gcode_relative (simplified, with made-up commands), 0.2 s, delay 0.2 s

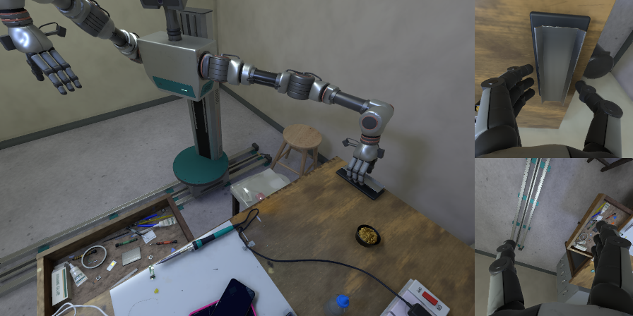R 629 15 1155, 0 0 -100, 0 100 0, 126, tips 0 -75 145, 23 74 147, 0 74 147, -23 74 147. L 201 976 807, 13 23 -97, -87 49 0, 68, tips 0 45 145, 23 -41 147, 0 -41 147, -23 -40 147. Base. Camera 934 787 1437, -65 -32 -69, -46 89 1

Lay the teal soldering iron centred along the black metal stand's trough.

T2 G91 G1 X11.7 Y-19.8 Z27.0 A-0.2 B0.3 C-2.0 S68.0
